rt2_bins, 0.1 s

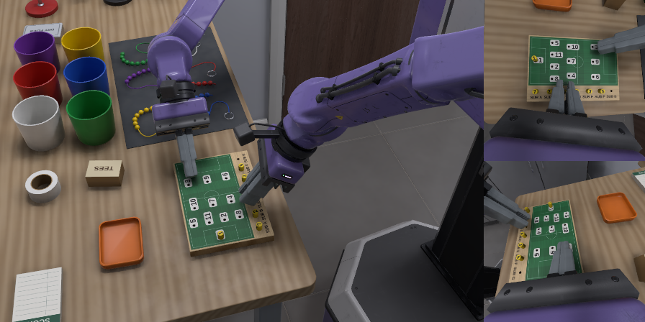R 573 -135 34, 14 78 -61, 99 -16 1, 0. L 502 -36 43, 47 -17 -87, -33 -94 0, 9. Camera 738 522 773, -25 -63 -73, -92 39 -2

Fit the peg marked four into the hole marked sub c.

0 128 128 128 128 128 128 255 128 128 126 128 128 128 238
